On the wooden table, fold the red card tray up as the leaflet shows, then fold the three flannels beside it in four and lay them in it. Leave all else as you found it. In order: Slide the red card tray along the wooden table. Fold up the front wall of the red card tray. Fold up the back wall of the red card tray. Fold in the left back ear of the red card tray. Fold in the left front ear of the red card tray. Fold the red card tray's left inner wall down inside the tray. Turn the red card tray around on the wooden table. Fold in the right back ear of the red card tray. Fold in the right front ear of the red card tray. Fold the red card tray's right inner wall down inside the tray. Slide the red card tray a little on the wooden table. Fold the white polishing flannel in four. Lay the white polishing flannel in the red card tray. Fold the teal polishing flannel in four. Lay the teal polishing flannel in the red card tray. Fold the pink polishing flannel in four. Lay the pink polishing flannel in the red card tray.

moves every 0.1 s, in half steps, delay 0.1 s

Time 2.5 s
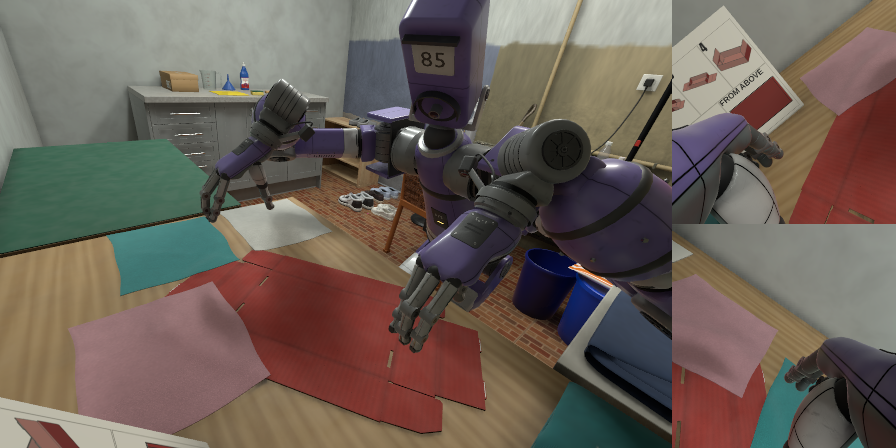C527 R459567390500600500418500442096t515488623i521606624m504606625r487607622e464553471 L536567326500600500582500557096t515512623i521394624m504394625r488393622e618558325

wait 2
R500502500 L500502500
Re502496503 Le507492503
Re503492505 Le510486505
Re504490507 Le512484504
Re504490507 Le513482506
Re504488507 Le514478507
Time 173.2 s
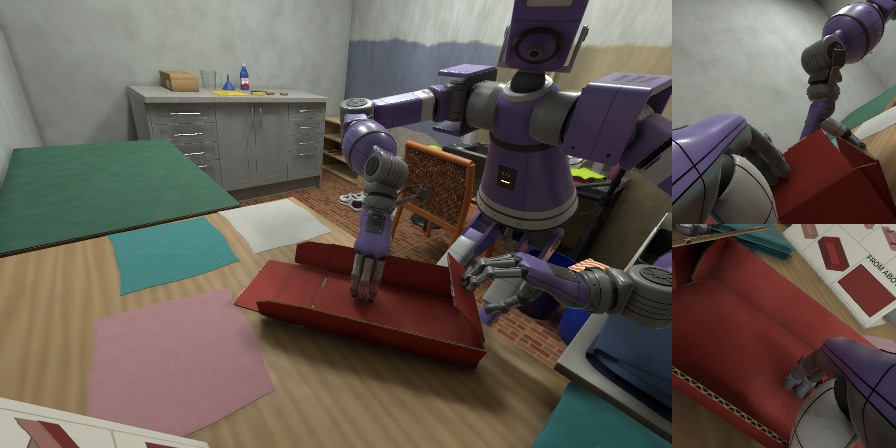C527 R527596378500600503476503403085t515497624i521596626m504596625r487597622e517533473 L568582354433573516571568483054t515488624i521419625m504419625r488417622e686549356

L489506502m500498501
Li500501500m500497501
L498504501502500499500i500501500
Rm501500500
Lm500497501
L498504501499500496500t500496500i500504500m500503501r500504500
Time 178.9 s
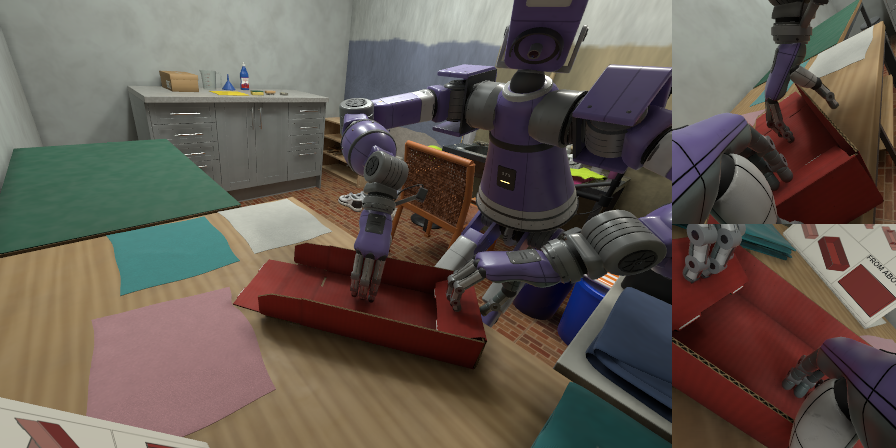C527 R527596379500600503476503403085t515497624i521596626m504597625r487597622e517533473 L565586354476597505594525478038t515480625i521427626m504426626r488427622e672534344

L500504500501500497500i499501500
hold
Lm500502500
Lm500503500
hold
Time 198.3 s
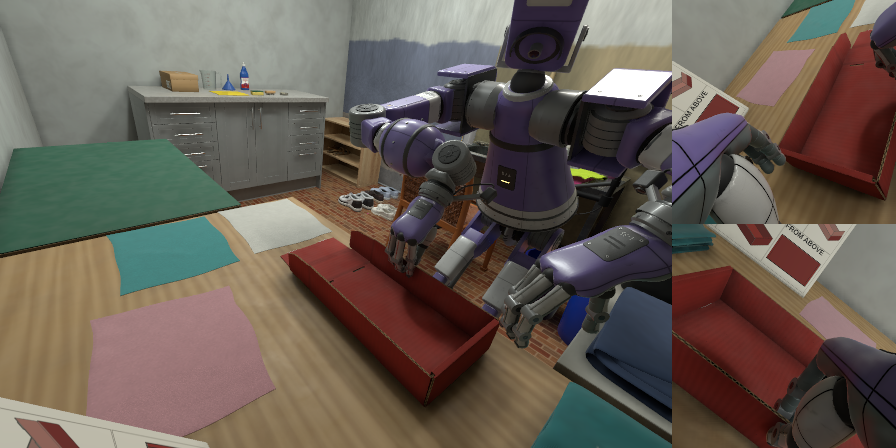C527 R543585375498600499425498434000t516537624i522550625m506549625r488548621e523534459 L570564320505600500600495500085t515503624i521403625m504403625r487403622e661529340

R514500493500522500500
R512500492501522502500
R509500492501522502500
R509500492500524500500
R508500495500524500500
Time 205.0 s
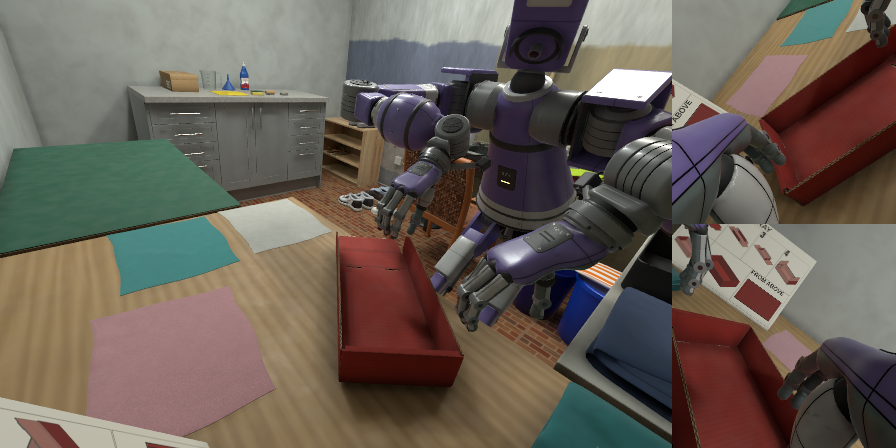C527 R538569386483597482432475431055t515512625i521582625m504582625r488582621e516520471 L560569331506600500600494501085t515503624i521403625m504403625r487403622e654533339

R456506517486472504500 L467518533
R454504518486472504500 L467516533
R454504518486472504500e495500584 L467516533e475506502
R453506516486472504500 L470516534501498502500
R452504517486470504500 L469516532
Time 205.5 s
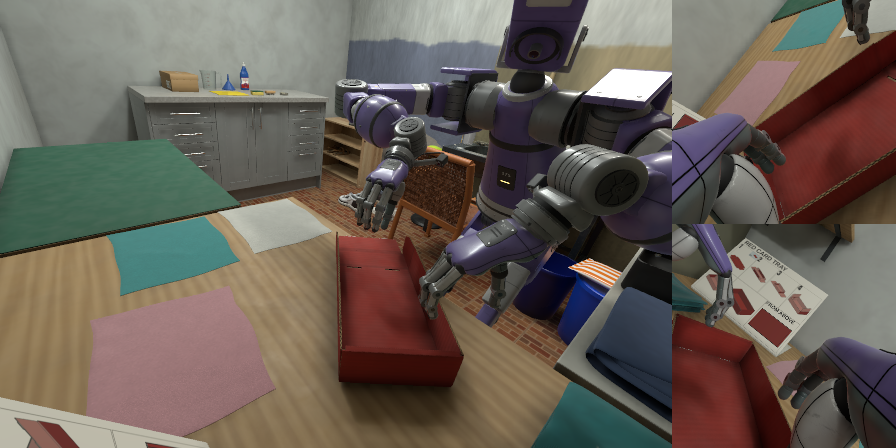C527 R525570391485592465456462419055t515512625i521582625m504582625r488582621e513522498 L550574341505600500600495501085t515503624i521403625m504403625r487403622e644536340

R454504518486470504500 L470518531
R453504516486472504500 L480526520
R453504516488472503500 L494534506
R453504516488472503500 L500538500
R453502516486472504500 L502538499
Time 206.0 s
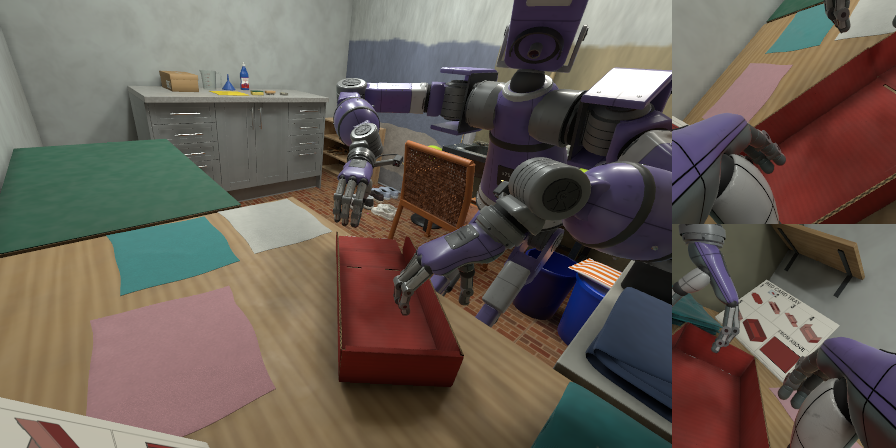C527 R514571394492587452479452415055t515512625i521582625m504582625r488582621e514522510 L545580347505600501600495502085t515503624i521403625m504403625r487403622e641540341

R453504516484470505500 L500540500
R458506513486474504500 L500538500
R475518509494484502500 L500538500
R492532503 L500538500
R502536499 L502530499
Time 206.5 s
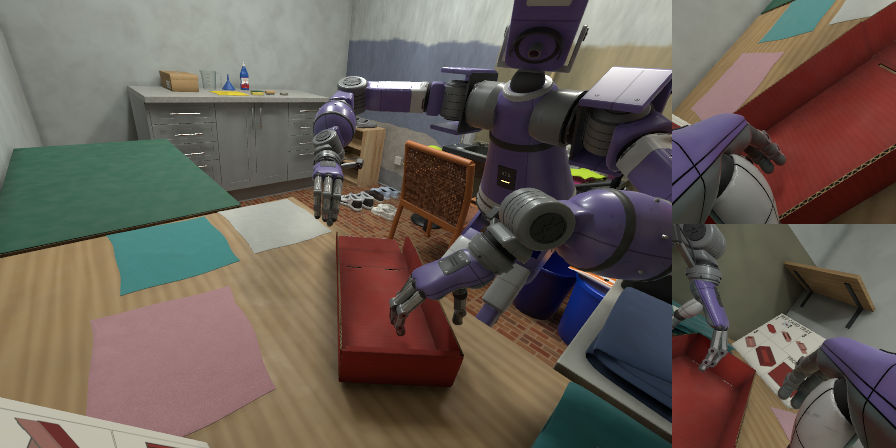C527 R503573398501581442501442419055t515512625i521582625m504582625r488582621e515522513 L545591347505600501600495502085t515503624i521403625m504403625r487403622e641544342

R500538500 L502522499
R500538500 L500514500
R500534500 L498510501
R500520500 L500508500
L500508500
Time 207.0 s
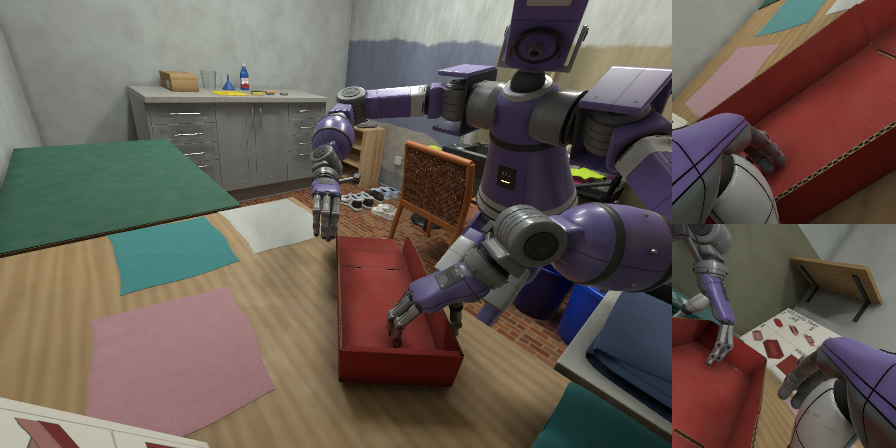C527 R503583398501582442501442418055t515512625i521582625m504582625r488582621e516530512 L545596346505600501600495502084t515503624i521403625m504404625r487403622e641546343

hold
L502508499
Lm500498501
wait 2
Lm500497501
hold
R497500499
L501508502
Lm500496501
hold
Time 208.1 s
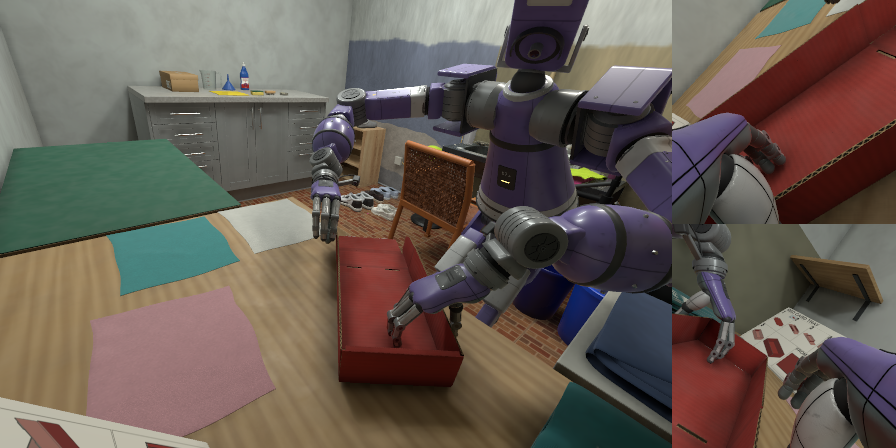C527 R503583398501581442501442419055t515512625i521582625m504582625r488582621e516530512 L545596346503600500600497502084t515503624i521403625m504404625r487403622e642546343

Lm500496501
R506502498 L500510500
R516502502 L500512500
R525500502 L503514501m500495500
R530500502 L503514501
R532502498 Lm499494501
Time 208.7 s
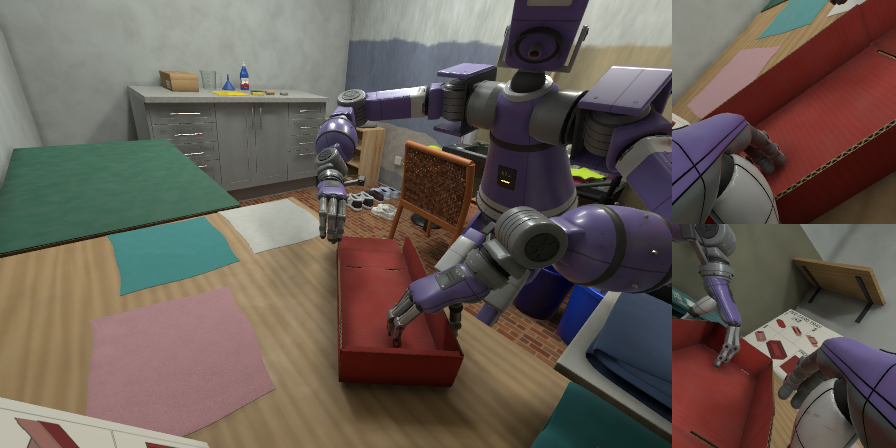C527 R507583398501581442501442419055t515512625i521582625m504582625r488582621e516531513 L545596346503600500600497502084t515503624i521403625m504404625r487403622e642546343

R533502493
R535500487t502499500
R531500482 Lm500493501
R527502475t503499500
R522502471
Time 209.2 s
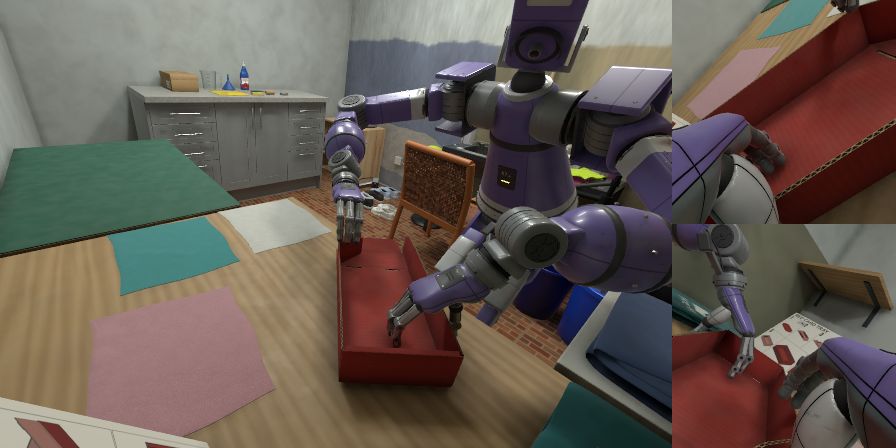C527 R517583395501581442501442419056t513511624i521582625m504582625r488582621e517536512 L545596346503600500600497502084t515503624i521403625m504405625r487403622e642546343

R515502469t503500500 Lm500492500
R510500465t503501500
R506500465
R499500469
R494500473t501502500 Lm499492501
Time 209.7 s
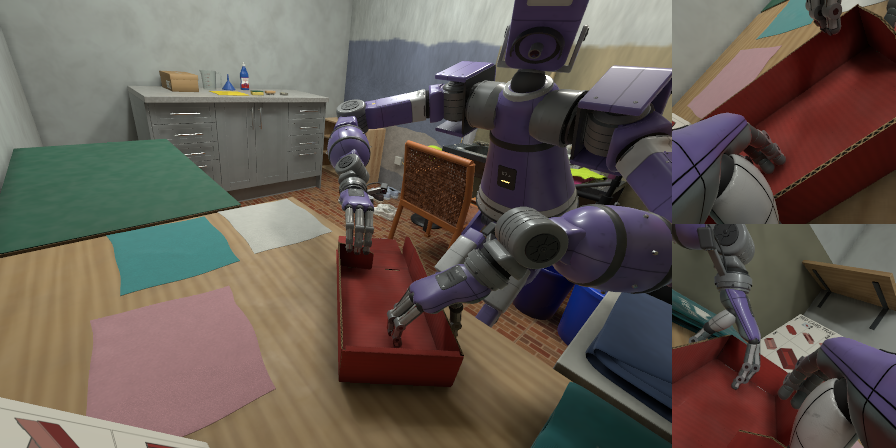C527 R520583387501582442501442418057t516510624i521582625m504582625r488582621e516538506 L545596346503600500600497502084t515503624i521403625m504404625r487403622e642546343

R493500474
R489500476t500503500
R490502480 Lm499491501
R487502484
R488502486t499503500 Lm500493500
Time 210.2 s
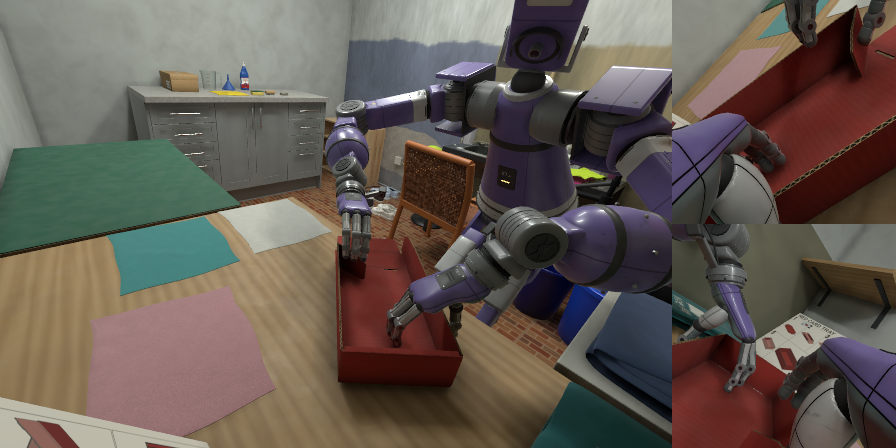C527 R518583381501581442501442419056t517511624i521582625m504582625r488582621e516538500 L545596346503600500600497502085t515503624i521403625m504402625r487403622e642546343

R491502489
hold
Rt499502499 Lm500494500
Rt498501499
hold
R504498507 Lm500495501
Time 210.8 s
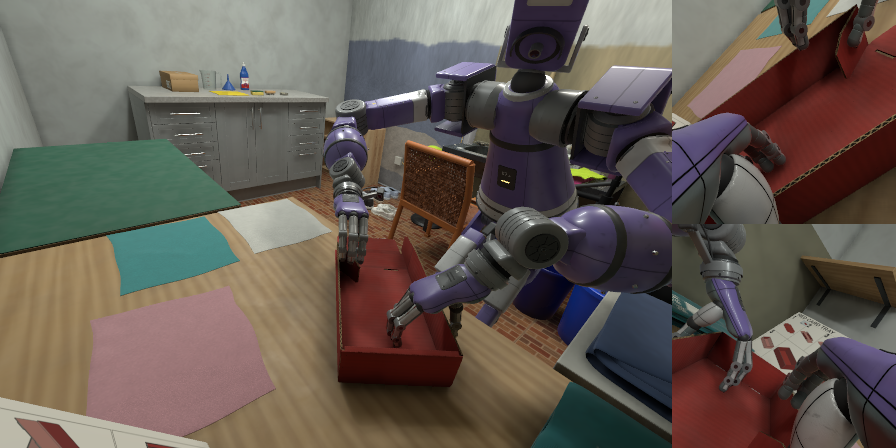C527 R516584379501581442501442419054t516513624i521582625m504582625r488582621e515537498 L545596346503600500600497502085t515503624i521403625m504402625r487403622e642546343

R517496522t499500500
R524496532
R526496533t499500501 Lm500496501
R526494533t500500501
R527490535t500499501
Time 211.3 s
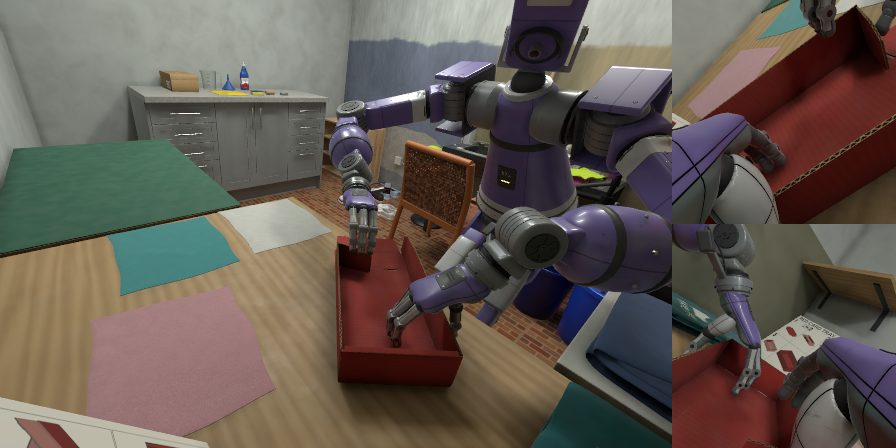C527 R522582386501581442501442419055t514512624i521582625m504582625r488582621e516538505 L545596346502600500600498502085t515503624i521403625m504402625r487403622e642546343

R530486535
R530486535e506494539 Lm500496501
R535484532t501500500e506494532
R544482524e505496523
R548480519 Lm500497501
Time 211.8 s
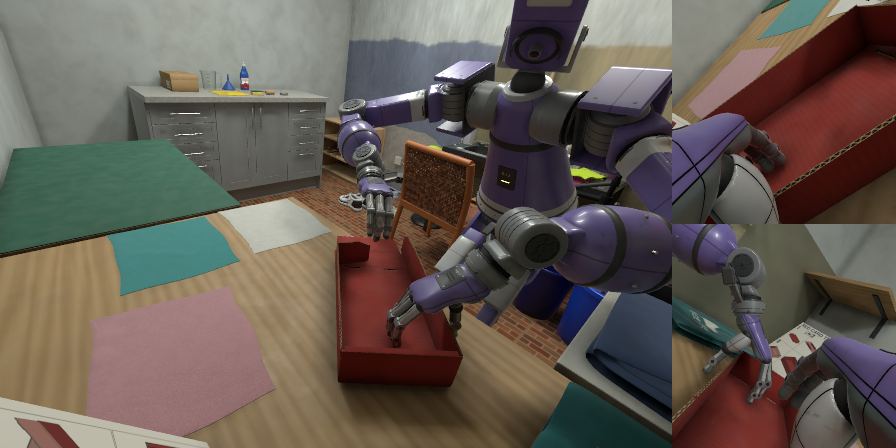C527 R531578396501581442501442419055t515511625i521582625m504582625r488582621e518538515 L545596346502600500600498502085t515503624i521403625m504402625r487403622e642546343

R547480517
R552484514
R557492506
R560498501
R561500498
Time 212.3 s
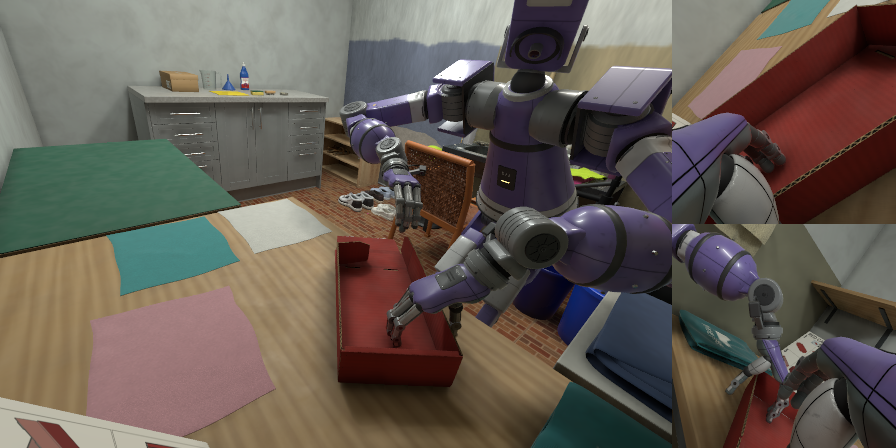C527 R546574400501581442501442419055t515512625i521582625m504582625r488582621e520540518 L545596346502600500600498502085t515503624i521403625m504402625r487403622e642546343

R552514499 Lm500498501
R532534498
R512544497
R499544496e510522501
R489532498 Lm500498500
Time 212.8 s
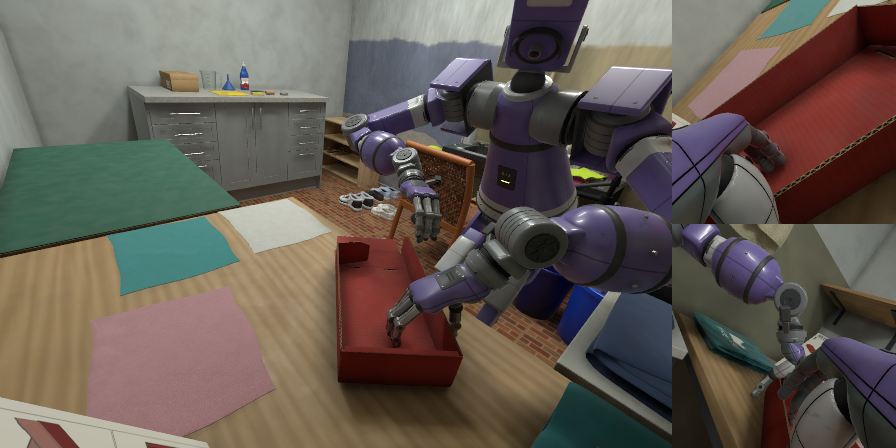C527 R556581399501581442501442419055t515512625i521582625m504582625r488582621e523550515 L545596346502600500600498502085t515503624i521403625m504403625r487403622e642546343

R480514499
R471504500
R468500499
R465500497 Lm500499501
R466500491
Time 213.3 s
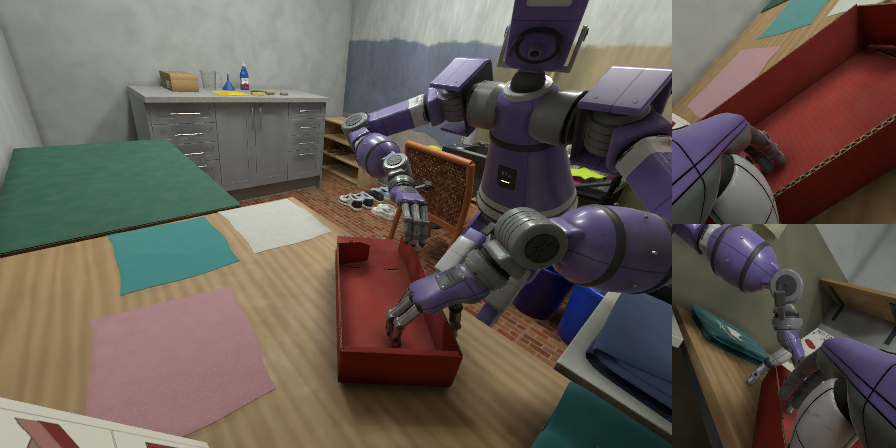C527 R549583399501581442501442419055t516512625i521582625m504582625r488582621e523548517 L545596346503600500600497502085t515503624i521403625m504402625r487403622e642546343

R466500484
R468500480t498500499
R472502475 Lm500500502
R479502471
R484500468t498501500
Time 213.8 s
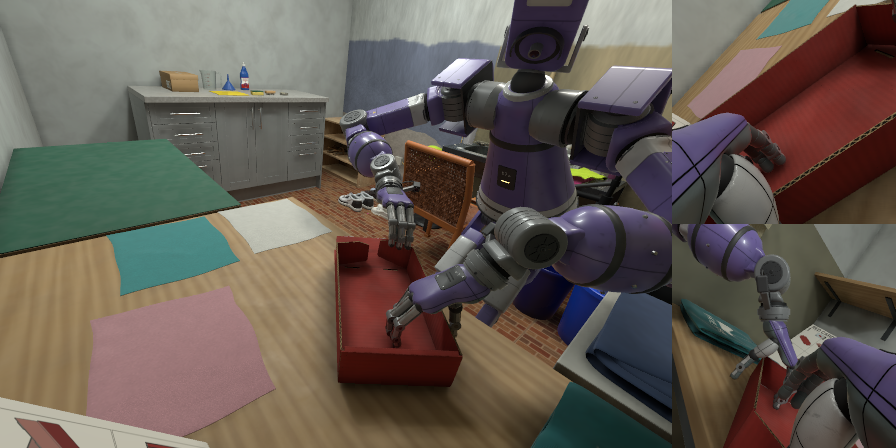C527 R541584394501581442501442419056t516511624i521582625m504582625r488582621e521546514 L545596346503600500600497502085t515503624i521403625m504402625r487403622e642546343

R487502465t498502500
R493502467t498502500 Lm501500501
R499500469t498502500
R503500472t498502500
R507500474
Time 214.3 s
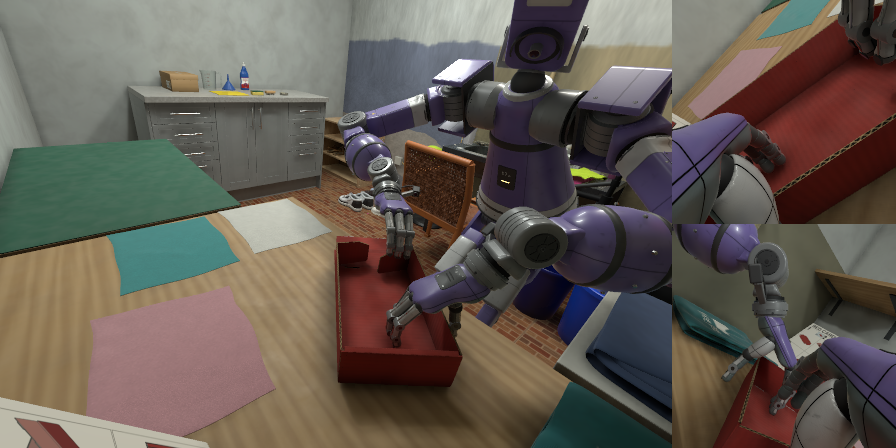C527 R540584386501582442501442418056t514511624i521582625m504582625r488582621e519546505 L545596346502600500600498502085t515503624i521403625m504403625r487403622e642546343

R511500476
R510500482t500503500e499502479 Lm500501501
R507500486t501503500e499502484
R508502487e501504487
R508502490t502502501
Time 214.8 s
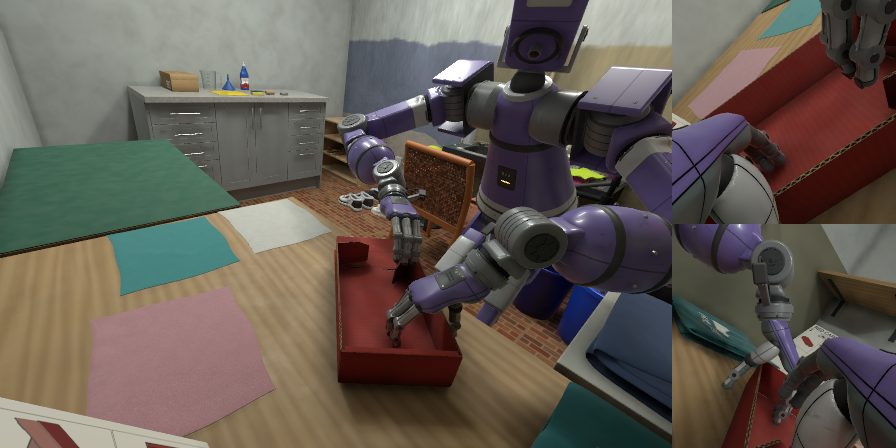C527 R542583381501581442501442419055t513512624i521582625m504582625r488582621e519548500 L545596346502600500600498502085t515503624i521403625m504403625r487403622e642547343

hold
Rt502502501
Rt502501500
hold
hold
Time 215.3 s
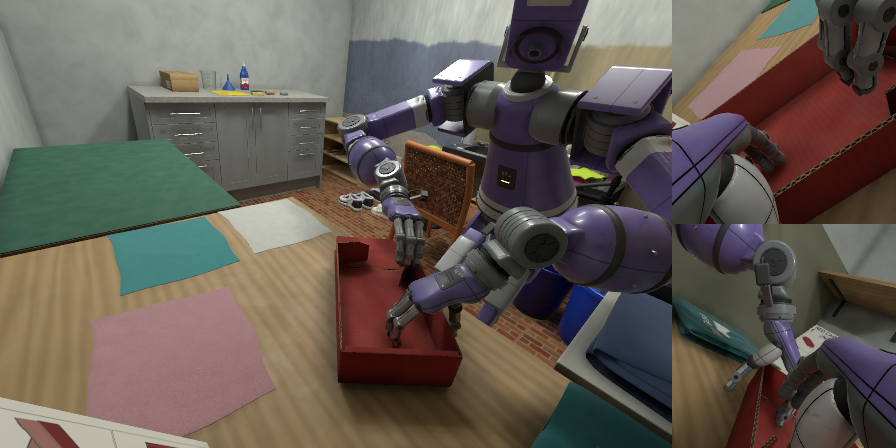C527 R543583380501581442501442419054t514513625i521582625m504582625r488582621e519548498 L545596346502600500600498502085t515503624i521403625m504403625r487403622e642546343

Rt502500500
R494500506
R483498518
R474494529
R473494532t501500499 Lm500501500
R473492532t500500499
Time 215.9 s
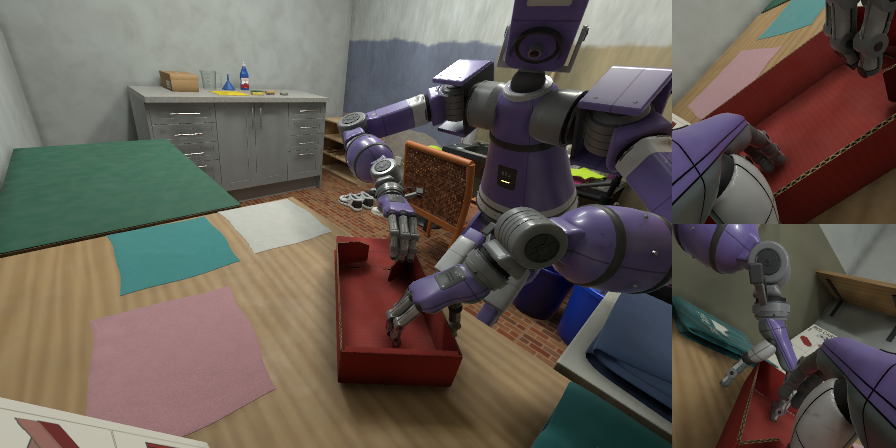C527 R539583385501581442501442419054t516512625i521582625m504582625r488582621e518545505 L545596346502600500600498502085t515503624i521403625m504403625r487403622e642546343

R472486535t499499500
R474482536 Lm501502501
R474480536
R482484545
R500494559
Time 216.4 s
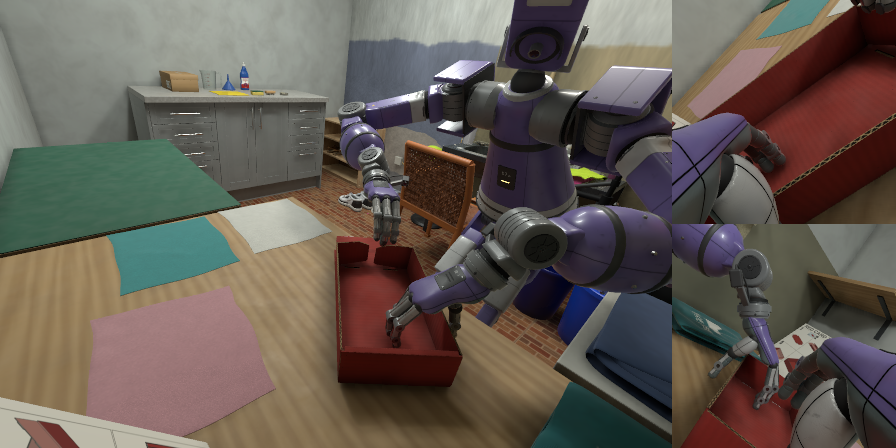C527 R533578394501581442501442419056t515511625i521582625m504582625r488582621e518539513 L545596346503600500600497502085t515503624i521403625m504403625r487403622e642546343

R510500570 Lm500502502
R514502572
R515510567
R518526560
R520536556 Lm500502501
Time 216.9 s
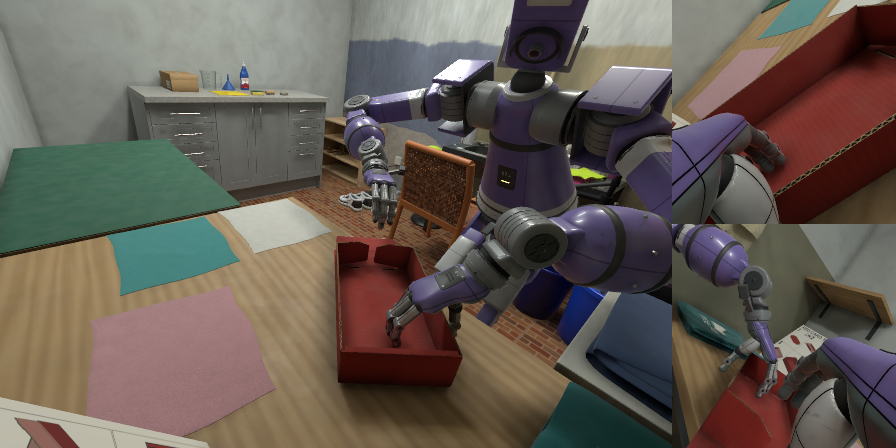C527 R535578412501581442501442419056t515511625i521582625m504582625r488582621e524536531 L545596346502600500600498502085t515503624i521403625m504403625r487403622e642546343

R519540555
R516538542
R509536525 Lm500503501
R505532511 Lm501503501
R504532507
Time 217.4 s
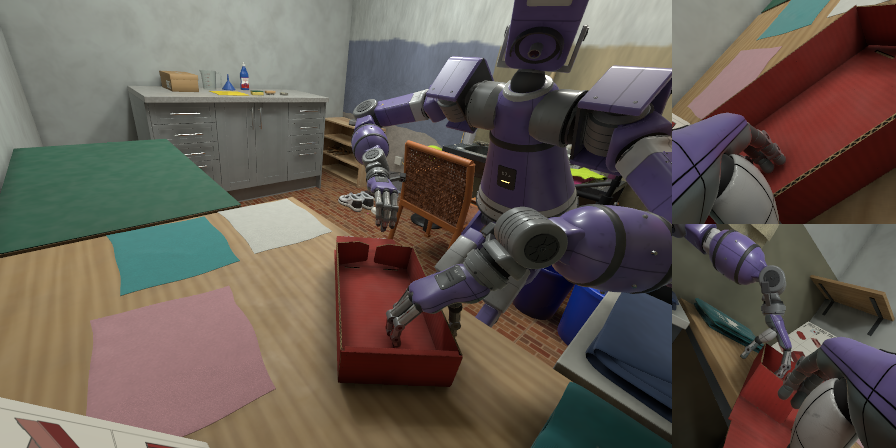C527 R539588424501581442501442419056t515511625i521582625m504582625r488582621e534541543 L545596346502600500600498502085t515503624i521403625m504403625r487403622e642546343

R504530502
R501526497
R500526493
R499524491
R500518488
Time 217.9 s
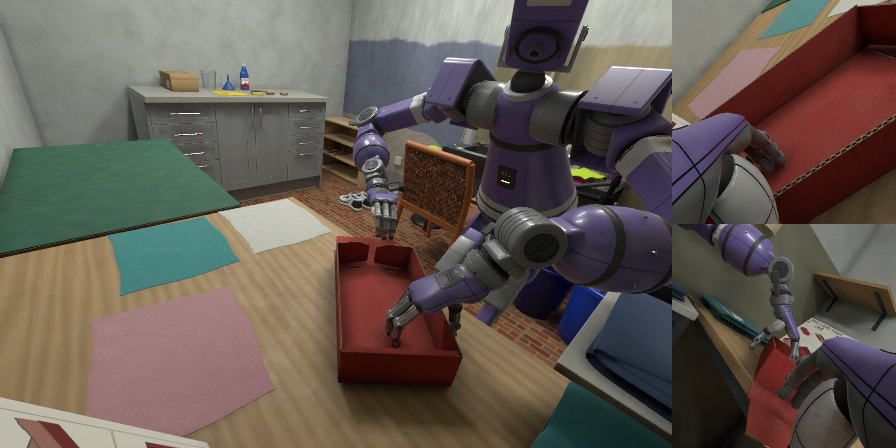C527 R540596425501581442501442419056t515511625i521582625m504582625r488582621e537547542 L545596346502600500600498502085t515503624i521403625m504403625r487403622e642546343

R499510484
R500506481
R501504480
R499502484
hold
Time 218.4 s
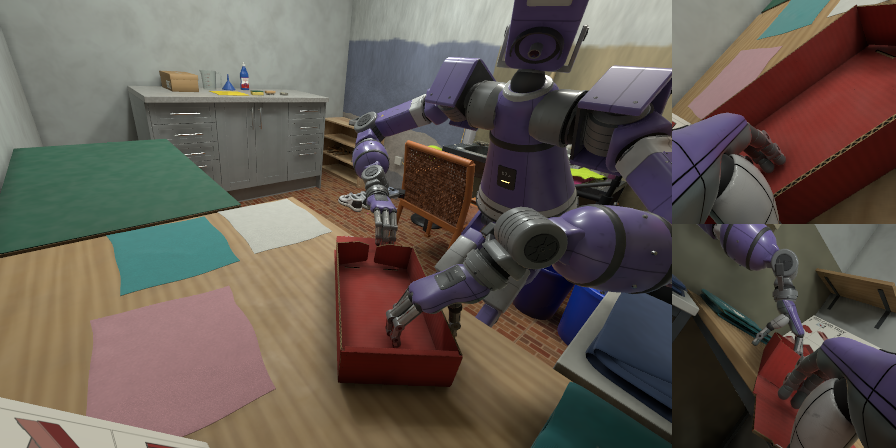C527 R540599420501581442501442419056t515511625i521582625m504582625r488582621e535551538 L545596346502600500600498502085t515503624i521403625m504403625r487403622e642546343

Lm500503501
hold
hold
R498494494
R498486487
R498478487
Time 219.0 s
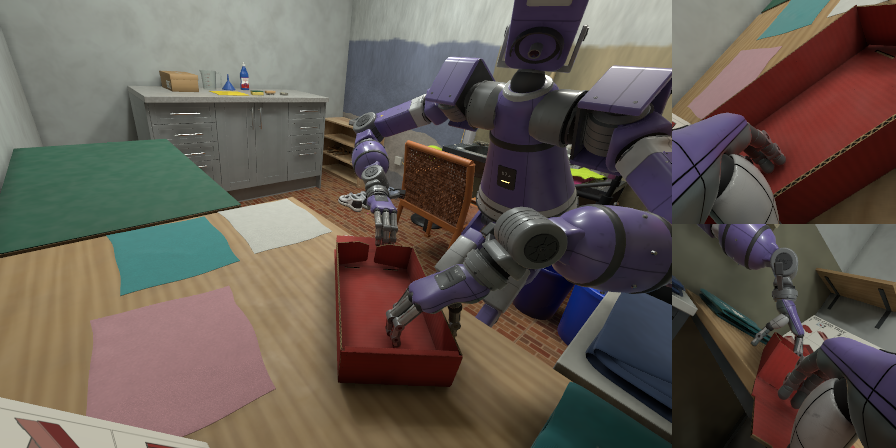C527 R540598419501581442501442419056t515511625i521582625m504582625r488582621e535551537 L545596346502600500600498502085t515503624i521403625m504403625r487403622e642546343

R498472489
R496470491t500504500
R498470489t499505500
R497468488t499506500
R495468489
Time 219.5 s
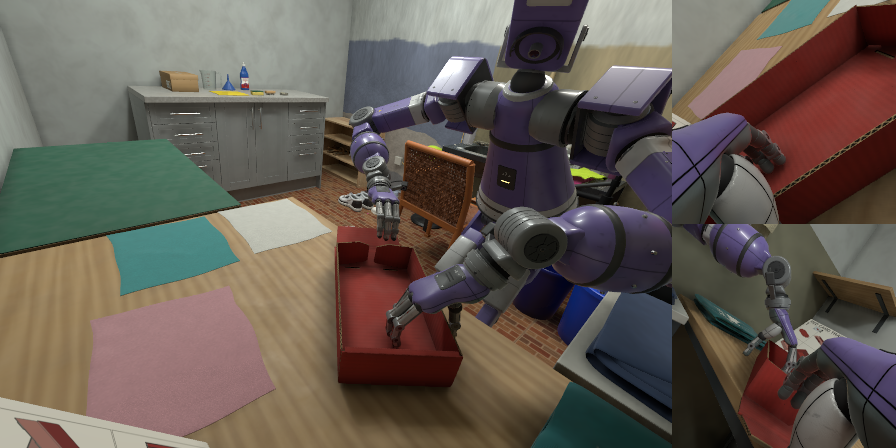C527 R540590417501581442501442419057t515509624i521582625m504582625r488582621e531546535 L545596346502600500600498502085t515503624i521403625m504403625r487403622e642546343

R497468488t499505500e482474490
R497468488e482474490
R495468484e484478487
R497468481e483478485
R499468479
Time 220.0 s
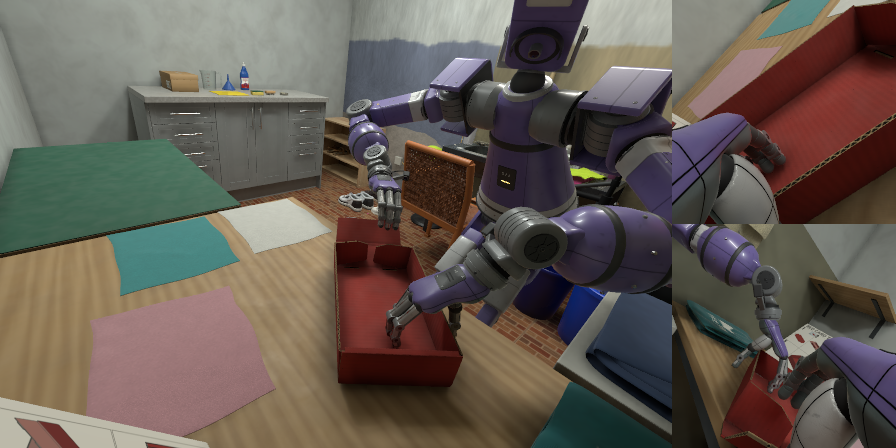C527 R539582413501581442501442419055t515512625i521582625m504582625r488582621e527540533 L545596346502600500600498502085t515503624i521403625m504403625r487403622e642547343

R496470479 Lm501503501
R495472474
R495472470t499505499
R495474470
R493474471t499507499 Lm501503502
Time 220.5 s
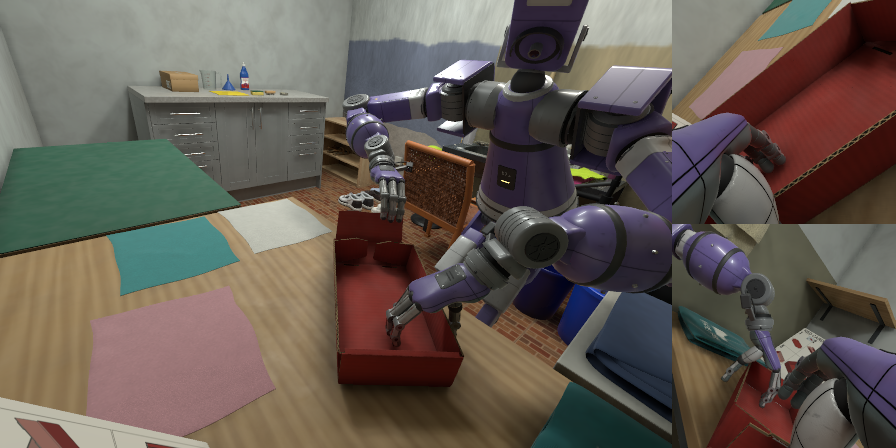C527 R538574407501581442501442419058t515509624i521582625m504582625r488582621e522535527 L544596346502600500600498502085t515503624i521403625m504403625r487403622e642546343

R493478467
R495482463t500508500
R495484463t500507500 Lm502504501
R494486466
R494492468
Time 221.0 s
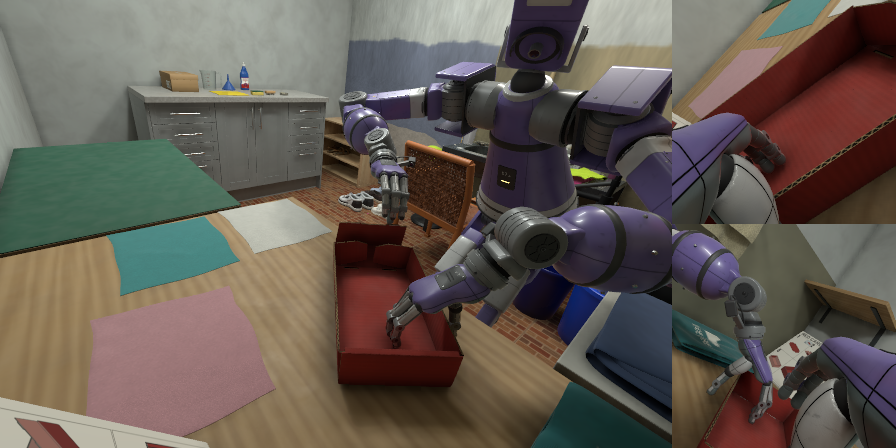C527 R536568397501582442501442418052t514515624i521582625m504582625r488582621e517532516 L545596346502600500600498502085t515503624i521403625m504403626r487403622e642546343

R495496470t500499500
R495496470t500496500
R496496472
R494500473t501497500 Lm501504501
R495504474
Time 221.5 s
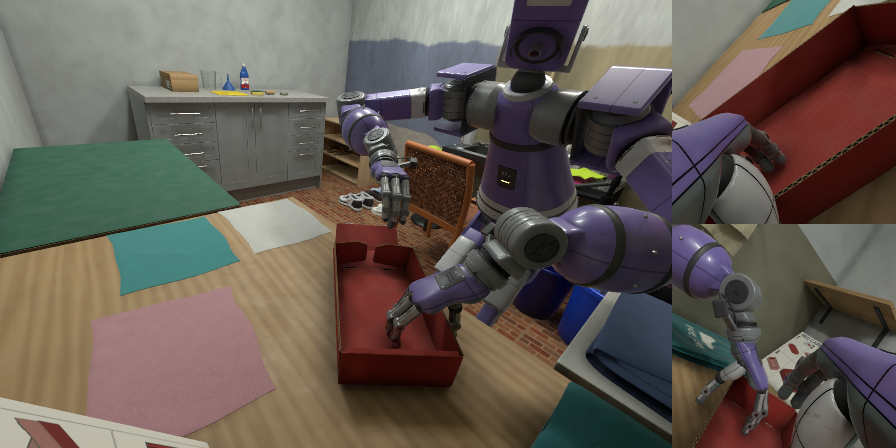C527 R535567390501582442501442418054t514513624i521582625m504582625r488582621e516532510 L544596346502600500600498502085t515503624i521403625m504403626r487403622e642546343

R496504476
R496504476
R496506479
R495510482
R496510486
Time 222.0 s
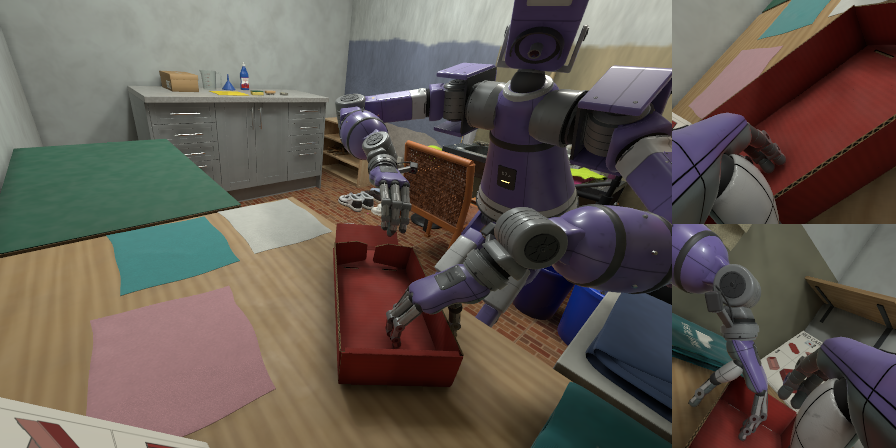C527 R534569383501581442501442419054t515513624i521582625m504582625r488582621e515533502 L544596346502600500600498502085t515503624i521403625m504403626r487403622e642546343

R496510486
R496516486e500506486
R497520488e501510487 Lm501504500
R497518492e501510494
R498514497e503512498 Lm500504500
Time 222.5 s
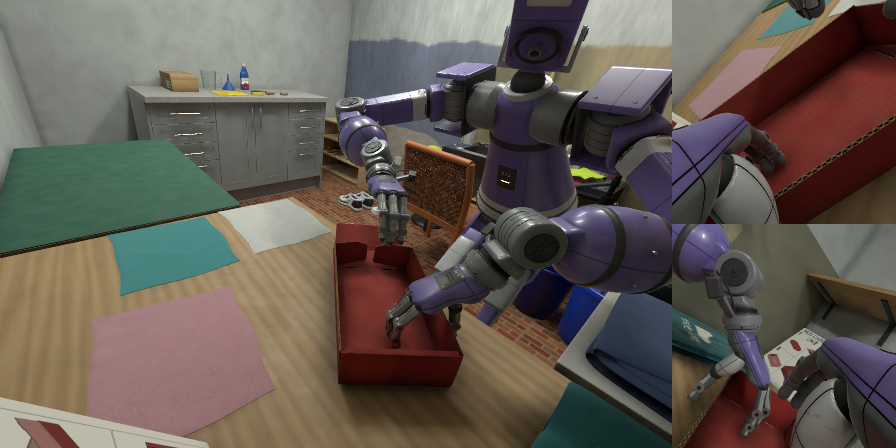C527 R533573380501581442501442419054t515513624i521582625m504582625r488582621e515536499 L544596346502600500600498502085t515503624i521403625m504403625r487403622e642547343

R499512498e503512501
R500510500e503510501
R500506500e501506502 Lm501505502
R499502498e500502500
hold
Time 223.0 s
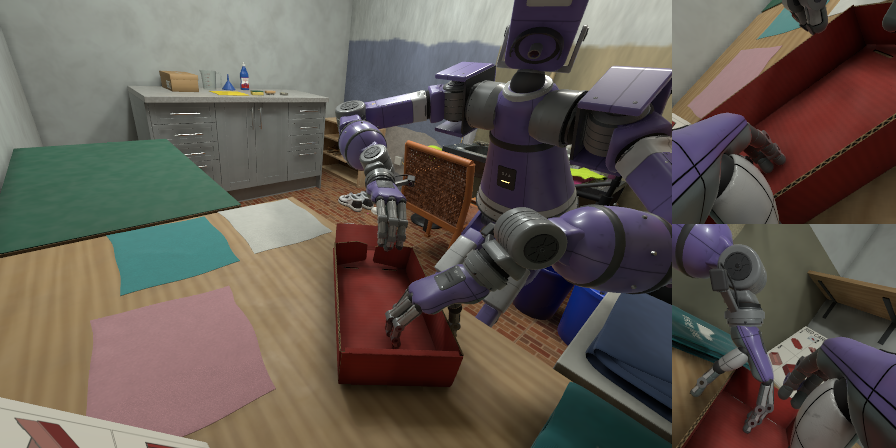C527 R533575380501581442501442419054t515513624i521582625m504582625r488582621e515538499 L544596346502600500600498502085t515503624i521403625m504403625r487403622e642547343

hold
R498488508497500499500
R499474517496500501500
R499468520496500501500
R497470521496500501500
R497478533493500500500
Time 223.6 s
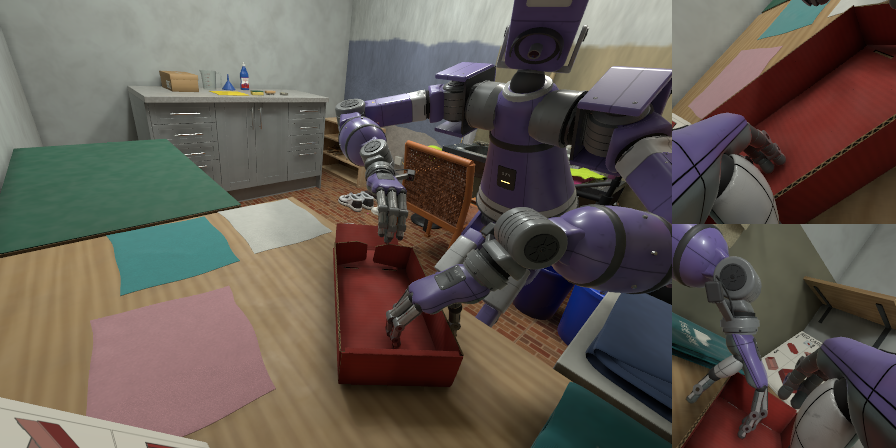C527 R533570383501580440501440420054t515513624i521582625m504582625r488582621e515536503 L544596346502600500600498502085t515503624i521403625m504403625r487403622e642547343

R496488545492500498500
R495492551492500498500
R498494552491498501500
R497500554491498501500
R496508560490500499500
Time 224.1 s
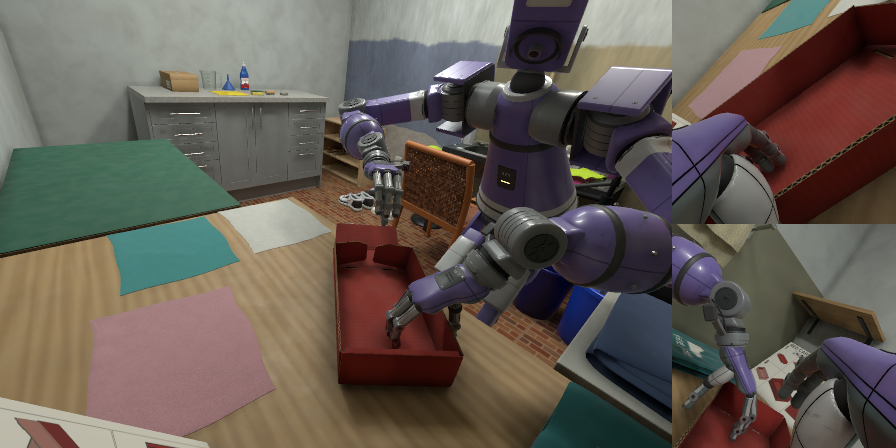C527 R532566395501575434501434425054t515513624i521582625m504582625r488582621e519538518 L544596346502600500600498502085t515503624i521403625m504403625r487403622e642547343

R496512560492500498500
R496514560492500498500
R497516557490500499500
R498518556491500501500
R498520556491500501500
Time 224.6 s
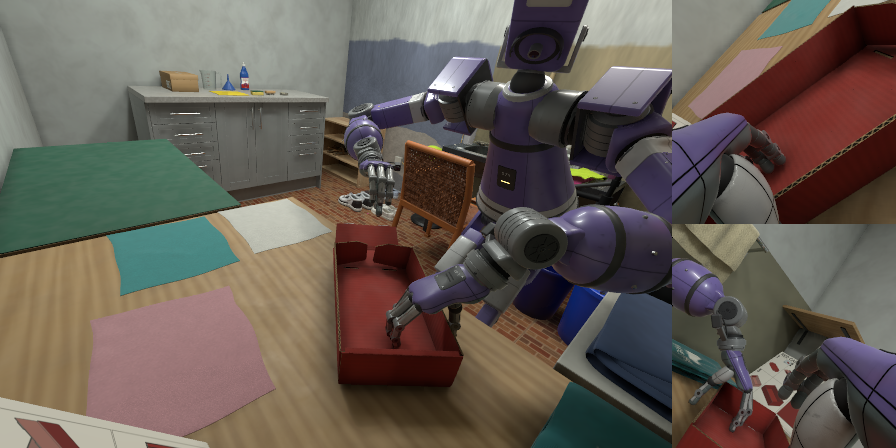C527 R531568411501569428501428431054t515513624i521582625m504582625r488582621e530543536 L544596346502600500600498502085t515503624i521403625m504403625r487403622e642547343

R499520550492500498500
R499514532 Lm502505501
hold
R497502499500500500500
hold
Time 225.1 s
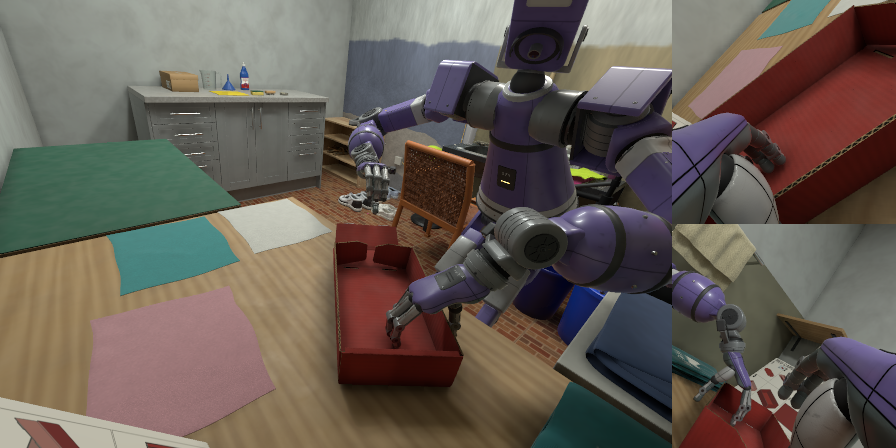C527 R531572422502565424501424435054t515513624i521582625m504582625r488582621e539547545 L544596346502600500600498502085t515503624i521403625m504403625r487403622e642547343

R498500497 Lm501505501
R490502478506500501500
R480504455512500500500
R475504447514500500500
R473506448514500500500
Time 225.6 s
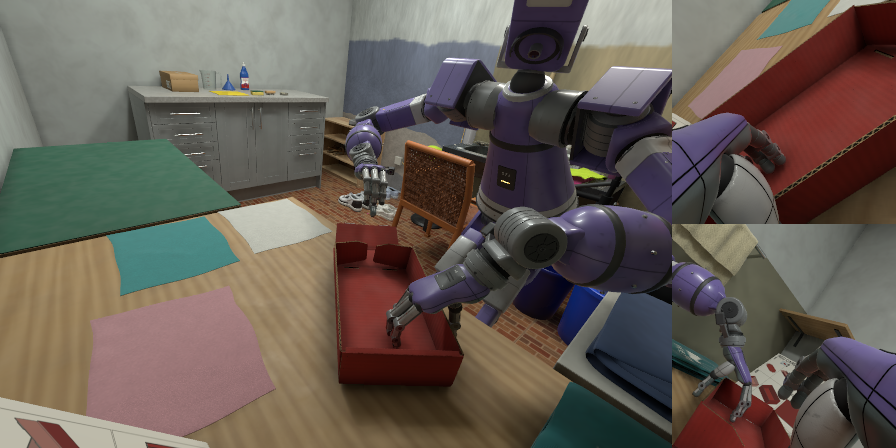C527 R528572415502569428501428431054t515513624i521582625m504582625r488582621e531543537 L544596346502600500600498502084t515503624i521403625m505404625r487403622e642547343

R472504449514500500500
R473504448514500500500 Lm500503501
R478510455514500500500
R484520465510500501500
R487524473507502500500
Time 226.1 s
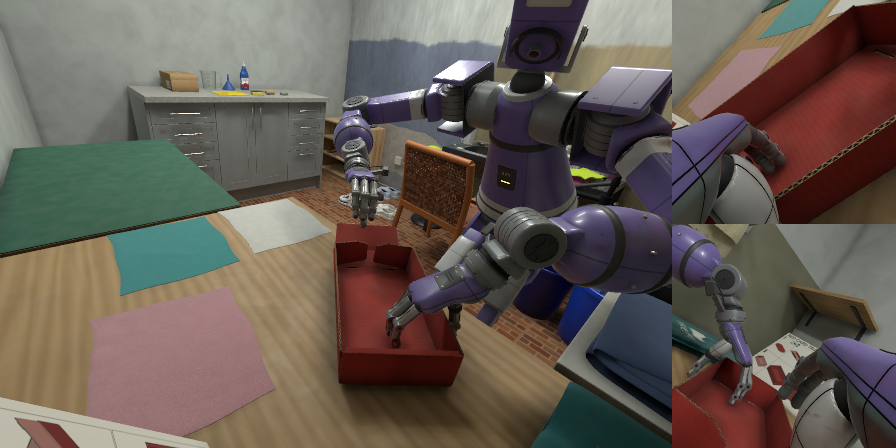C527 R522575403502577436501436423054t515513624i521582625m504582625r488582621e521535524 L544596346502600500600498502084t515503624i521403625m505404625r487403622e642547343

R490526473506500501500 Lm500502501
R490524473506500501500 Lm500502501
R490524473507500500500
R493516474504502499500
R495508477500506500500
